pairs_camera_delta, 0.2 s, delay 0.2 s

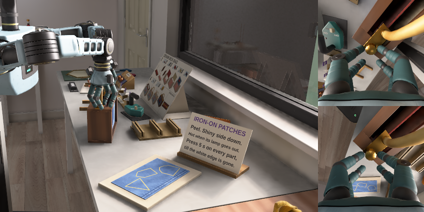R -215 -7 1384, -4 95 31, 67 -21 72, 27, tips 19 -22 131, 19 22 131, -19 22 131, -19 -21 131. L -243 -85 1613, -3 95 32, -75 19 -63, 26, tips 19 21 131, 19 -21 131, -19 -20 131, -19 21 131. Base. Camera 603, 3 -95 -32

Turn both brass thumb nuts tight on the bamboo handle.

R: position x=+0 y=+0 z=+0 rotation rx=+0.3 ry=-0.7 rz=-0.6 grip=-24 thumb thumb_x=+0 thumb_y=+17 thumb_z=-7 index index_x=+0 index_y=-26 index_z=-11 middle middle_x=+0 middle_y=-26 middle_z=-11 ring ring_x=+0 ring_y=+25 ring_z=-11 | L: position x=-1 y=+0 z=-1 rotation rx=+0.1 ry=-1.1 rz=-0.3 grip=-23 thumb thumb_x=+0 thumb_y=-12 thumb_z=-4 index index_x=+0 index_y=+19 index_z=-6 middle middle_x=+0 middle_y=+18 middle_z=-6 ring ring_x=+0 ring_y=-17 ring_z=-6
